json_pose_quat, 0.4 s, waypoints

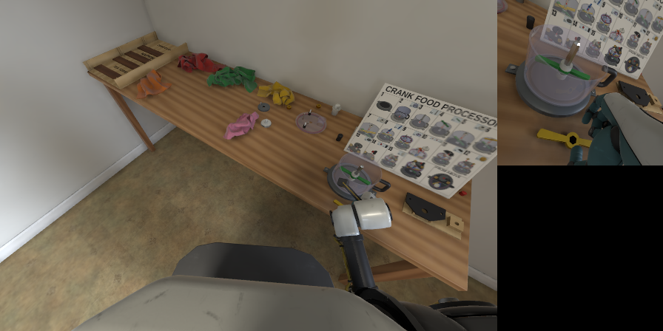R 348 -354 32, 11 9 -99, 62 -79 0, 21, tips 16 22 106, 17 72 107, 6 43 74, -10 40 66, -22 40 59. Base. Head 4 56. Camera 60 1 687, 56 4 -83, 7 -100 0
{"arm": {"position": [0.348, -0.354, 0.032], "rotation": [0.024, -0.943, -0.325, -0.066], "gripper": 0.021, "thumb": [0.016, 0.022, 0.106], "index": [0.017, 0.072, 0.107], "middle": [0.006, 0.043, 0.074], "ring": [-0.010, 0.040, 0.066], "little": [-0.022, 0.040, 0.059]}, "base": [0.000, 0.000, 0.000], "head": [0.071, 0.972]}

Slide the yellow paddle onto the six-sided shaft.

{"arm": {"position": [0.349, -0.355, -0.005], "rotation": [0.025, -0.943, -0.325, -0.064], "thumb": [0.016, 0.021, 0.106], "ring": [-0.010, 0.040, 0.065], "little": [-0.022, 0.040, 0.060]}}
